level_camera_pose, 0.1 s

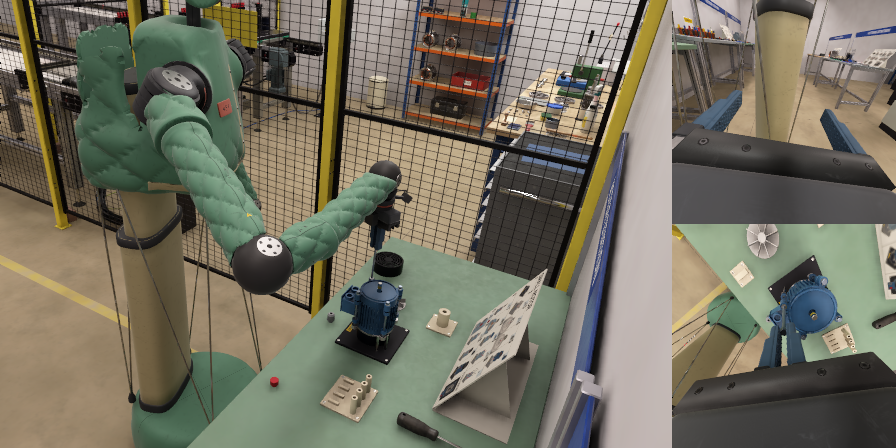R 169 747 1284, 0 100 0, 67 0 -74, 9. L -403 1040 1885, -52 -4 -86, -85 11 51, 110. Base. Camera 1036, 3 47 88, 100 -7 0
R542687571500600500567500426009 L399760721448496414415511551110 B500500500

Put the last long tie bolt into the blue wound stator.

R542692571500600500567500426000
